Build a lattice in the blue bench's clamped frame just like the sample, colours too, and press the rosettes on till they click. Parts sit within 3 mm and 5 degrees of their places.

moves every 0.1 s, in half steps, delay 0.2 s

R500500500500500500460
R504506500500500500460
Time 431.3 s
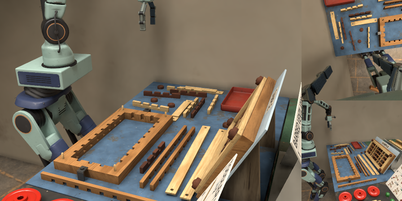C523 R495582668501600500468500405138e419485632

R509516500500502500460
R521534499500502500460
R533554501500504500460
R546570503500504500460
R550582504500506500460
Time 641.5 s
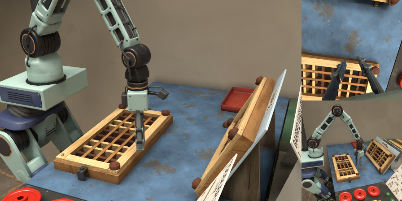C523 R492642512500600499487499401044e447503543

R583500566500532500500e544520545
R584500564500530500500e542524545
R586502565501530498500
R587500563501528498500
R586500565500526500500
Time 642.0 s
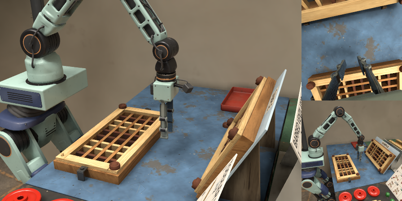C523 R513642529500600499460499409044e459509556

R586500565500526500500
R587502563499524497500
R588500561499524497500
R588500561501524498500
R587500563501522498500
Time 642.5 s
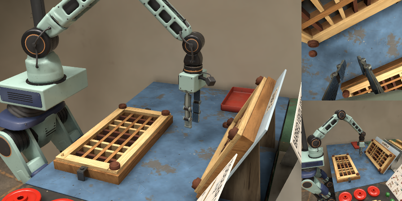C523 R537642547500600499438499421044e471520568

R587502563501522498500
R588502561501522498500
R586504556499520497500
R572516549499516497500
R555530538501512498500
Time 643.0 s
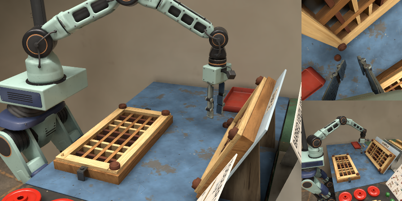C523 R563642565500600499421499438044e482541576

R533534519
R512530504
R501518498
R501510498
hold
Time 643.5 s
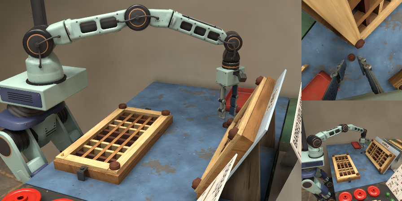C523 R570650571500600499418499443044e486556577

hold
hold
hold
hold
R499508502
R501518503
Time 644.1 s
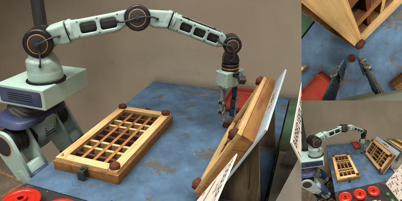C523 R570650571501600499418500443044e486556577

R501526503
R500530500
R500526500
R500520500
R500510500
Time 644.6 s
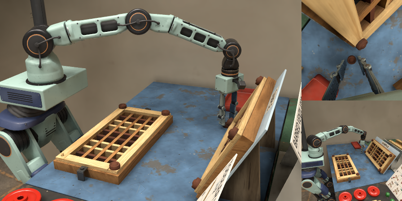C523 R570657571500600499418500443044e486560577

R500504500
hold
R500502500500500500460
R500500500500500500460
R500500500500500500460
R500500500500500500465
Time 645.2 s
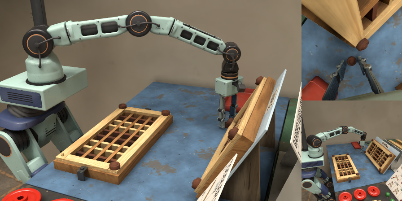C523 R570659571501600499418500443040e487561577

hold
hold
hold
hold
R500486500
R500468500
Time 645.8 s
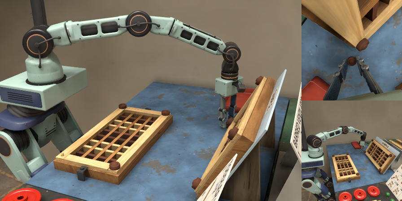C523 R570659571501600499418500443032e487561577

R500440500
R493424496
R467426485
R435444473
R414468466
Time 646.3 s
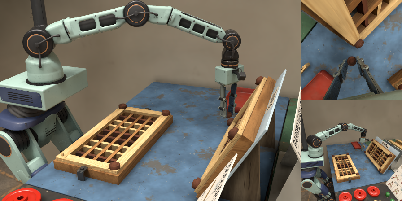C523 R566642569501600499418501443032e483546577

R401490460
R400502459
R398500458
R398500458
R400500459
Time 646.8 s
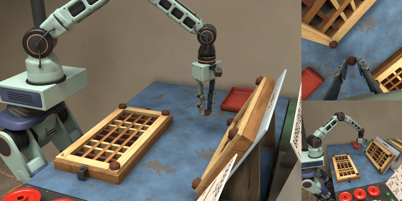C523 R542639559502600500418501443032e470519575

R401500457
R400500459
R400500459
R401500460
R402500458
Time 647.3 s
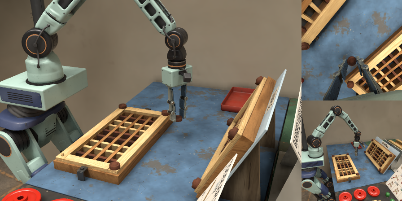C523 R514639547501600500418501443032e457505569

R402500458
R401500457
R402500458
R402500458
R401500460
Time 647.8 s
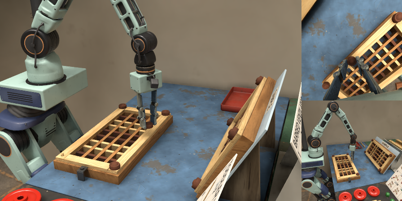C523 R487639536501600500418501443032e444496561

R401500460
R401500457
R401500457
R402500458
R402500458
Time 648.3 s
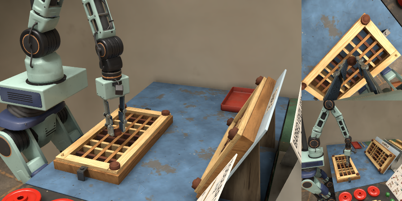C523 R456639523501600500418501443032e431491553

R402500458
R401500460
R404502459
R414504462
R424508467
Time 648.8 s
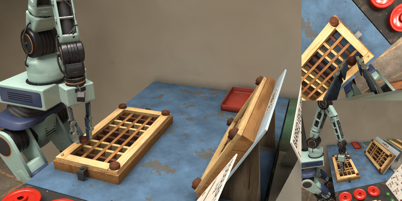C523 R432639513501600500418501443032e418489546

R452514480
R478520491
R493516496
R498510499
hold
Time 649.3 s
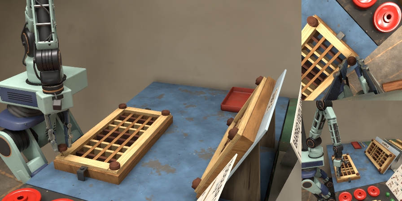C523 R420643508500600500418500443032e415491539

hold
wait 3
R501504498
R501506498
R500508500
R500508500
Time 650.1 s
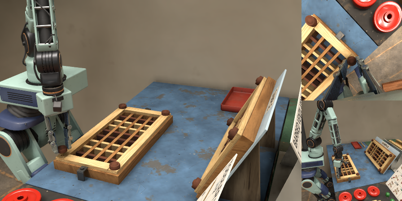C523 R420644508500600500418500443032e415491537

R500508500
R500508500
R500508500
R500510500
R502510501
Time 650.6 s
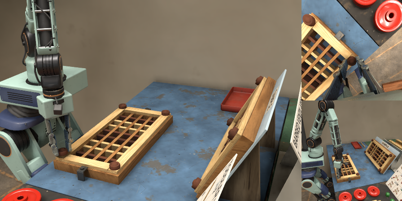C523 R420646508500600499418499443032e416493535

R502506501500500500511
hold
hold
hold
R498498499
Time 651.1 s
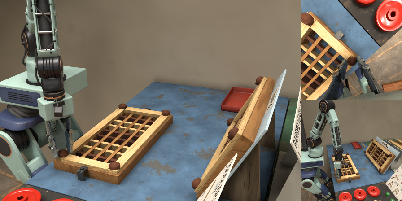C523 R421648508500600500418499443044e417494533

R500484500
R505470503
R518474514
R528490519
R525502517
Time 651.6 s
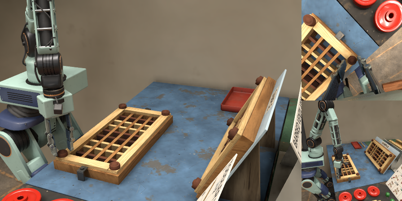C523 R422643509500600499418500443044e416491539

R515508510
R504514505
R502518501
R502522501
R504522502
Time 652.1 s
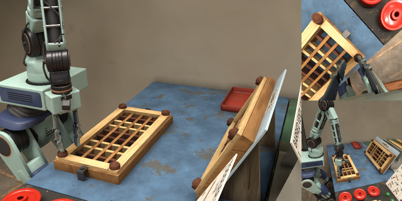C523 R426644511499600499418499443044e419491539

R505522503
R505518503
R507504504
R504490502
R485488490
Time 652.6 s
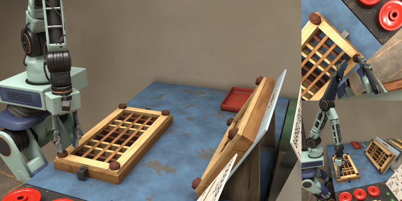C523 R425645511498600498418497443044e421492540

R466494478
R473510482
R489524490
R497522496
R498514499
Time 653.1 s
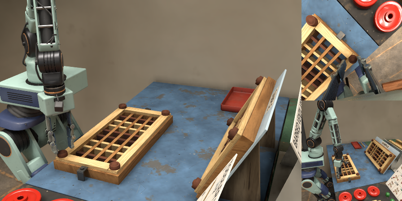C523 R421646508500600500418500443044e416493535

hold
hold
hold
R500500500500500500460
R500500500500500500460
R500500500500500500460
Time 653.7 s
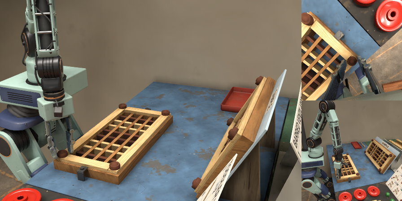C523 R421648508500600500418500443044e416494533

R500500500500500500465
hold
hold
hold
R502496501
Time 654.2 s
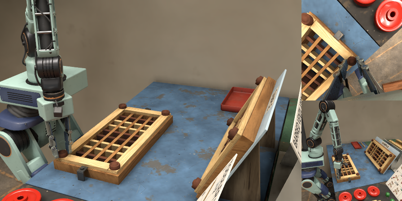C523 R420648507500600500418499443032e416494533

hold
hold
hold
hold
R502498501
R502500501500500500511
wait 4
R500486500
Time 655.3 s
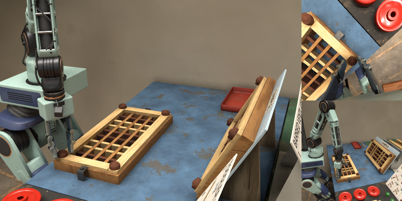C523 R421648508500600500418499443044e417494533

R500468500500500500536
R500446500
R500430500
R500428500
R500438500
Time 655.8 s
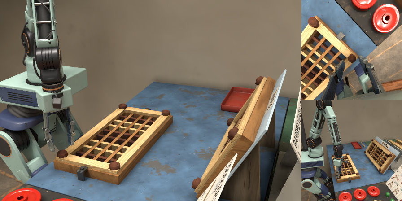C523 R421636508500600499418500443066e412488546

R498456499
R498472499
R501484498
R501492498
hold
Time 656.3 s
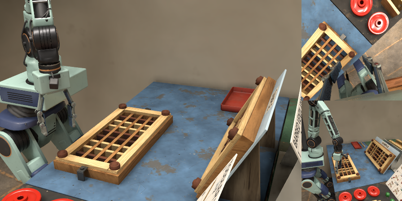C523 R420625507500600499418500443080e406484557

hold
hold
hold
hold
hold
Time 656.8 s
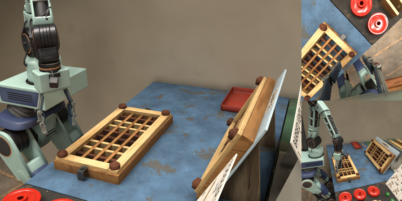C523 R420625507500600500418500443080e406484557

hold
hold
hold
hold
hold
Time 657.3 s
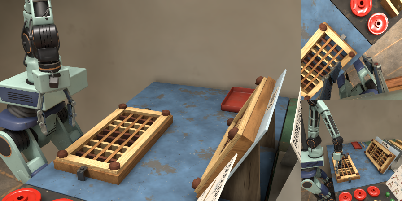C523 R420625507500600500418500443080e406484557

done
